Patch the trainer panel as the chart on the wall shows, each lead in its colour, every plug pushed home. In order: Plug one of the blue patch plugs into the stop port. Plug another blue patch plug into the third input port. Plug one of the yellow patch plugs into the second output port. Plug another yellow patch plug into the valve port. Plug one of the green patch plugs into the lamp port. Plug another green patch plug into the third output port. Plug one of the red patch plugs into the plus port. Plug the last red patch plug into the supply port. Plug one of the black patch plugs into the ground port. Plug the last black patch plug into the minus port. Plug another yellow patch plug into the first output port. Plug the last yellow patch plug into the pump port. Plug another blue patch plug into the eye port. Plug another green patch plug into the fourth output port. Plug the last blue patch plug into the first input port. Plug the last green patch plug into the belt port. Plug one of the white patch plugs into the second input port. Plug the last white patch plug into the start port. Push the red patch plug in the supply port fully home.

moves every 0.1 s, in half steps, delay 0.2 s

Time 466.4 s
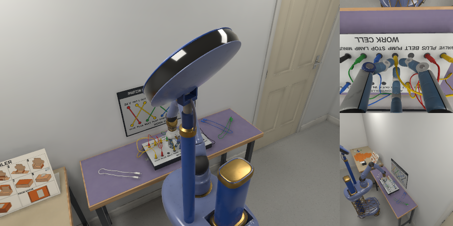C535 R489766531501600500400501509012t500486647i512507647m489507647e508639485

R500502500t500499500m501499499
R503506501t500505497i493496496m508495495
R504510500t500511493i487492491m515491490
R506514499t500515492i482490488m519489487
R504516498i483490488
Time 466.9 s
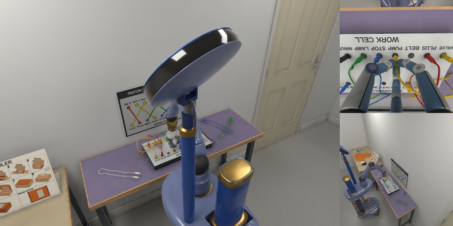C535 R489766531501600500400501509004t500489647i508505647m492505647e508639485

R502520499
R502524499
R500520500
Rt500512494i486492491m515491491
Rt500507497i491495496m510494495
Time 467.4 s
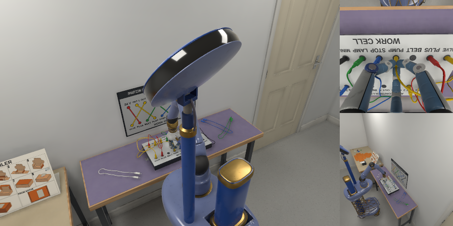C535 R490769531500600500400500509002t500490646i508504646m493504646e508641487

Rt500505498i494497497m507496497
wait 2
R502512499t500504498i495497497m505497497
R500506500t500498499i501501499m499501499
R500504500t500491500i508505500m492505500
R500502500t500489501i510506501m489506501
R500498500t500490501i510506502m489506501
R500490500t500495500i505503501m494503501
